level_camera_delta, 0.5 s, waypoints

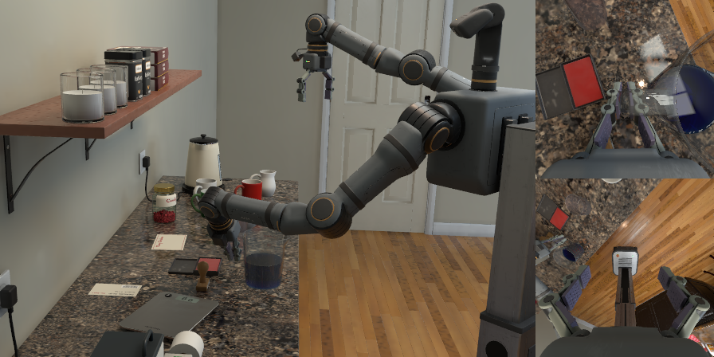R 154 259 2078, 0 100 0, 74 0 68, 106. L -77 665 1797, 21 82 54, 94 -1 -35, 9. Camera 735, 1 24 97, 100 -3 0

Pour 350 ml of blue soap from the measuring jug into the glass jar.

R500500500500500500500 L500484501500500501491
